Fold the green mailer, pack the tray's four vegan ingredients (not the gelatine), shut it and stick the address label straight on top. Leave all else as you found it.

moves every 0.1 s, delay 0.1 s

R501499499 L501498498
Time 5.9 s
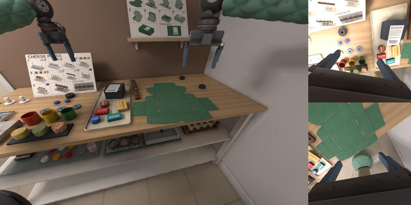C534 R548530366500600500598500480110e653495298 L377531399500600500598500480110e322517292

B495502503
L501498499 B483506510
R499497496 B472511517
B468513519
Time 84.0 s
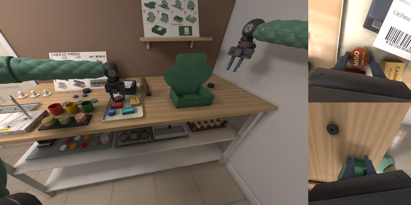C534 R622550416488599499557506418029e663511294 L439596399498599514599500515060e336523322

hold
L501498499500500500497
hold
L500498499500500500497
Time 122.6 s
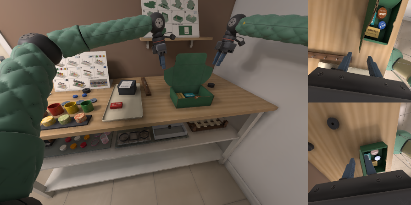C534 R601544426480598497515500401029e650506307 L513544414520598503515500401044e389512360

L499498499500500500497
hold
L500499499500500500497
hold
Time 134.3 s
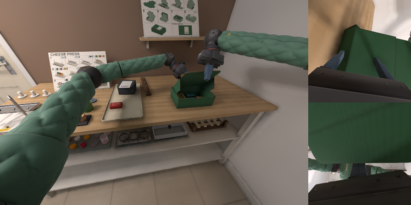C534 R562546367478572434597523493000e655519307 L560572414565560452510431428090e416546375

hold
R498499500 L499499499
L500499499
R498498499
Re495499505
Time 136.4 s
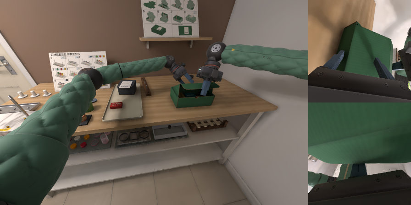C534 R562569367474588461596529501000e666527297 L561575413564559451509431428090e416548376

R498511514523500503500e511509488
R499509516524500503500e511508487
R499506518524500503500e510509488
R500505520524500503500e510511488
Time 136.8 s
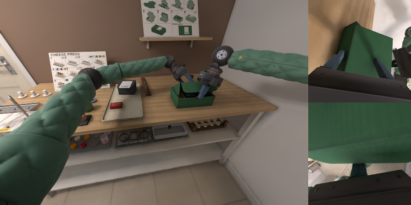C534 R562575373470595493594531511000e672531290 L561574413564559451509430429090e416548376

R501503522522501503500e508510490
R501501522519501502500
R500498515512500501500 L499504496504501501500
L499506495507501501500
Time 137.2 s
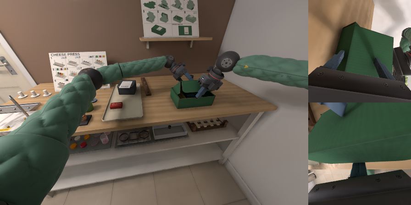C534 R562578381467592520593529520000e675533286 L561573413565558450509429430090e416548376

L500509494510501501500
L500509494511501502500
L500511493512501502500
R500495500 L500512494512501502500e502492500
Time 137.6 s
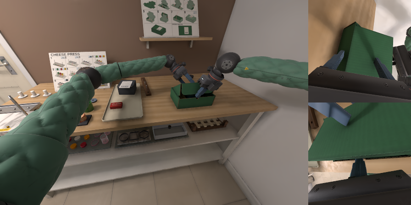C534 R563578382467592522593529521000e675533286 L561575412564563456510437423090e414546375

R500492494 L500512495514501503500e500491499
R501491487 L499507497515500502500e499490499
R501489482 L499506498516500502500
R500489480 L499506499515501502500
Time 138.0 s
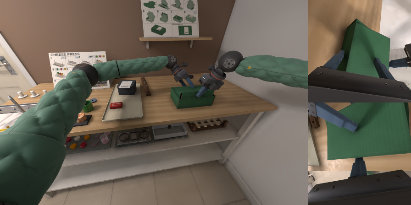C534 R563575378466592522593529521000e677532282 L561579411562572469511453413090e411540374

R501489482 L499506499512501502500
R501492487 L498506499508500501500
R500496493 L498504500
L498501500
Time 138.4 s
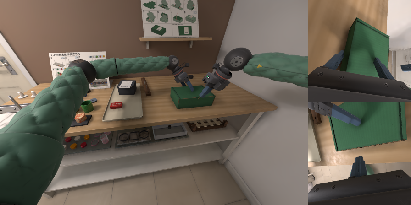C534 R564572372466591522593529520000e679532279 L561582411561577480512466407090e410538374

hold
hold
L492488502502500501500
L483475504e494489497
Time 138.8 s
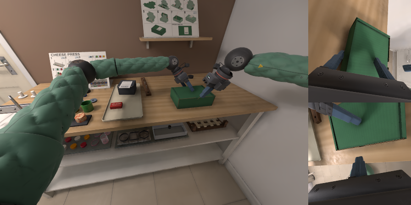C534 R564572372466591522593529521000e678532278 L560581411560577480512466407090e409537373

L468466504505500503500e482479492
R498497498 L454468502510500506500e472476488
L444478500514499509500e465475484
R500497500500501500500 L439490498517499511500e460475480
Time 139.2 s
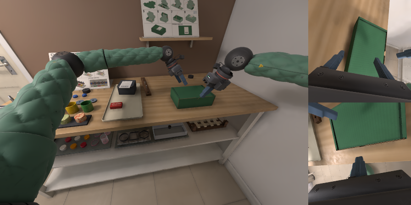C534 R564571371466591522593529521000e679532278 L542569412554584491515480403090e396526367

R504492506499503499500 L436496497519499512500e459477477
R510486514497506498500 L437498497519499512494e460481476
R519486526494510495500 L436499497519499512500e460485475
R526488535492514493528 L435499497519499513500e461488474
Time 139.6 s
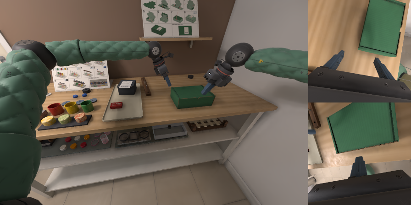C534 R569567378471593521596527511000e677529281 L516568412539591517517511402090e376516356

R530490541491517492500 L435499497519498513500e462492473
R531490542491518492500 L437499497519498512500e463495472
R532490542491518492500 L438498496518499512500
R533489542491518492500e474485532 L437498496519499513500
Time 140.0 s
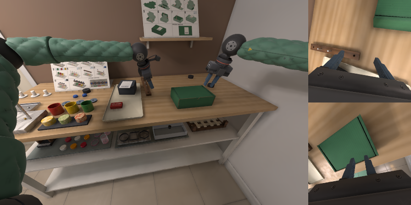C534 R583563396486598512597516482028e669522291 L488568410522587544514542410084e358513341

R531490540491517492500e473486531 L439499497519498512494
R529490538492516493500e472489532 L437499497519498512500
R523493530494512494500 L438500497518499512494
R516496519496508495500 L445500499517499511500
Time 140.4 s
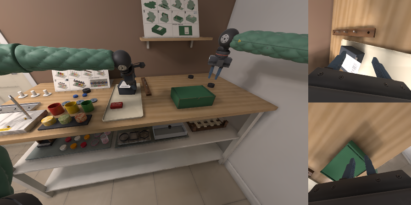C534 R595560412497600502592503460028e660517301 L461568409506574567506567426072e341519326

R510498510498505497500 L459504503513499509494e479517481
L476506507508499506500e493509494
L490504506e500504501
R501500499
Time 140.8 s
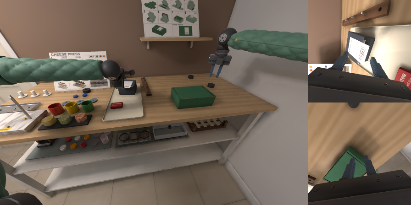C534 R598560415500600500590500456028e658516304 L449571412499564577500577436066e334525319

hold
hold
hold
hold
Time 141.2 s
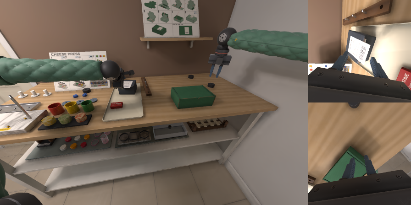C534 R597560415500600500590500456028e658516304 L448571412499564576501576436066e334524319

R502499499 L502498498
R503499498 L503498498
hold
hold
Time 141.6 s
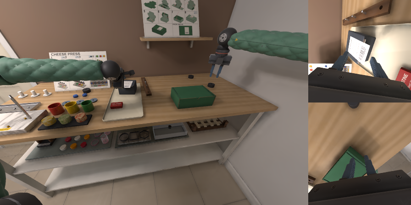C534 R598560415500600500590500456028e658516303 L449571412499565576501576435066e334524320

hold
L500503505
L499507511
L499509512501501500500
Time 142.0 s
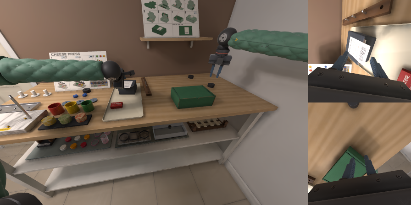C534 R598560415500600500590500456028e658516304 L449572414499565576501576435066e334525321

L500508510
L500504505500500500500
L501500501500500500494
L501497498
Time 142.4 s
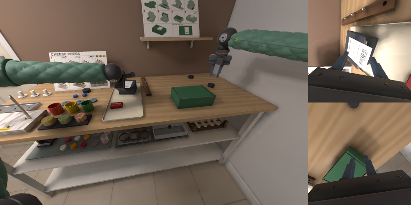C534 R598560415500600500590500456028e658516303 L448575417500564577500577436060e335526321

L501497497500500500494
L501496497
L501496496500500500494
L500496495
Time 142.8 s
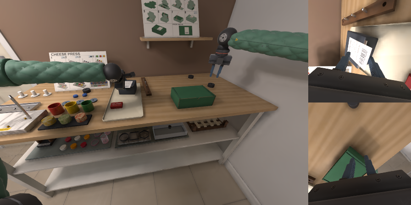C534 R598560415500600500590500456028e658516303 L449574416500564577500577436048e335526321

L500496496500500500494
L501496497
L501497498500500500494
L501498499
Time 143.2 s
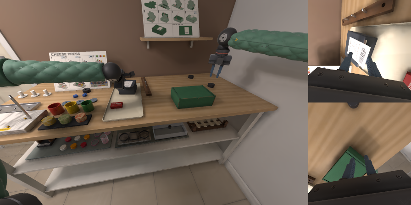C534 R598560415500600500590500456028e658516303 L449574415500564576500576436036e334526321

L501498499500500501494
hold
L501498499501500500494
hold
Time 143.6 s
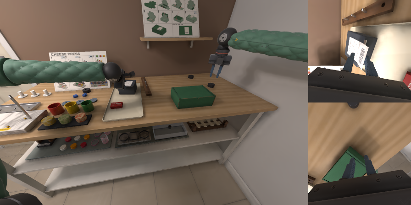C534 R598560415500600500590500456028e658516303 L449574416500564577500577436024e334526321

L500499499500500500494
hold
R501499499 L500498499500500500494
hold
